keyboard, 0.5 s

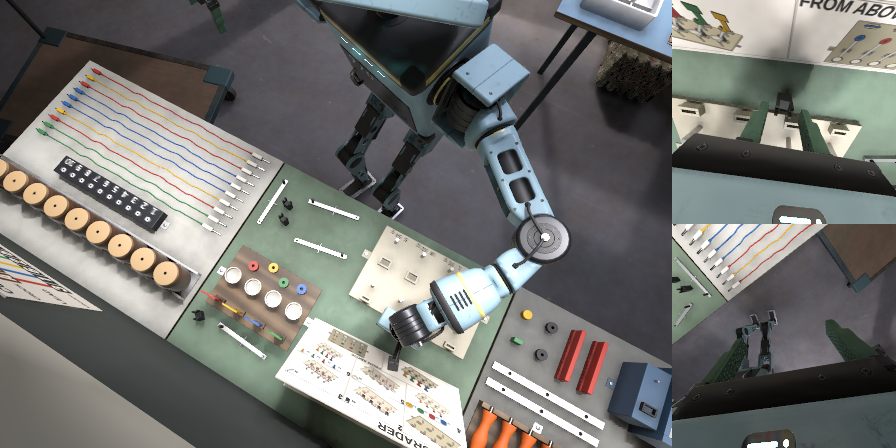R -313 726 765, 0 100 0, -66 0 75, 110. L 152 1045 45, 0 100 -1, -84 1 54, 42. Base. Camera 1107, 0 95 31, 100 0 0

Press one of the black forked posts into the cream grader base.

L> f27 s1
